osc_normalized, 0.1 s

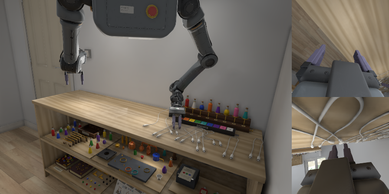R 68 -269 40, -77 27 -58, -32 -95 -1, 23. L 544 347 206, 0 0 -100, 0 -100 0, 94. Base. Camera -800 120 479, 94 -22 -28, -21 -98 3

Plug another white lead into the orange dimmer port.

[-0.031, 0.007, -0.013, 0.000, 0.000, 0.000, 0.51, 0.000, 0.000, 0.000, 0.000, 0.000, 0.000, -1.00, 0.000, 0.000, 0.000]
